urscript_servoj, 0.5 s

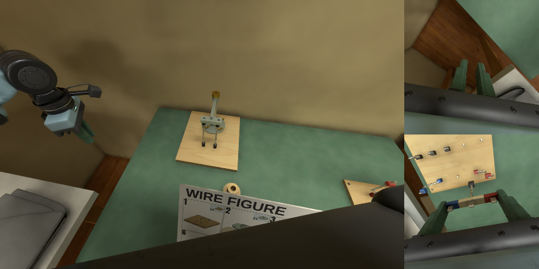R joints 118 116 -79 110 -86 99 15, 251 -622 215, 0 0 -100, 35 94 0, 87. L joints 124 49 -95 97 93 -88 -33, 538 281 159, -2 0 -100, -99 -17 1, 17. Torso joints 365. Base. Head -10 52. Camera 203 -13 528, 61 -11 -79, -17 -98 0
servoj([2.0666, 2.0268, -1.3764, 1.9255, -1.4998, 1.7241, 0.2645]) # right
rq_move(54) # right
servoj([2.1690, 0.8609, -1.6640, 1.6878, 1.6227, -1.5415, -0.5793]) # left
rq_move(216) # left
set_torso([0.365])
set_base([0.000, 0.000, 0.0000])
set_head([-0.1737, 0.9072])

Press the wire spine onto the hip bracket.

servoj([1.9310, 1.8418, -1.0664, 2.0814, -1.3525, 1.8465, 0.6401]) # right
rq_move(77) # right
servoj([2.1725, 0.8613, -1.6623, 1.6887, 1.6236, -1.5433, -0.5784]) # left
set_base([0.000, 0.000, -0.0001])
